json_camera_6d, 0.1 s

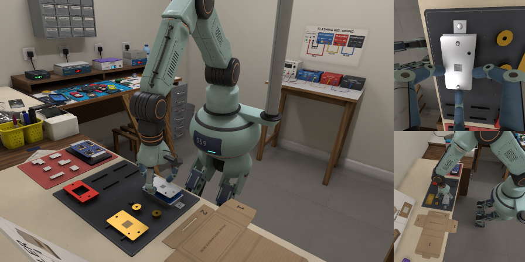R -120 159 796, 1 88 48, -92 20 -35, 53, tips 0 -37 138, 29 17 133, -29 16 133. Base. Camera 514, 6 -91 -41
{"arm": {"position": [-0.120, 0.159, 0.796], "rotation": [0.400, 0.434, -0.808, -0.917, 0.198, -0.348], "gripper": 0.053, "thumb": [0.000, -0.037, 0.138], "index": [0.029, 0.017, 0.133], "middle": [-0.029, 0.016, 0.133]}, "base": [0.000, 0.000, 0.000]}

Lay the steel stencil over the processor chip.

{"arm": {"position": [-0.120, 0.161, 0.797], "rotation": [0.400, 0.433, -0.808, -0.917, 0.198, -0.348], "gripper": 0.039, "thumb": [0.000, -0.032, 0.136], "index": [0.022, 0.013, 0.130], "middle": [-0.022, 0.013, 0.130]}, "base": [0.000, 0.000, 0.000]}
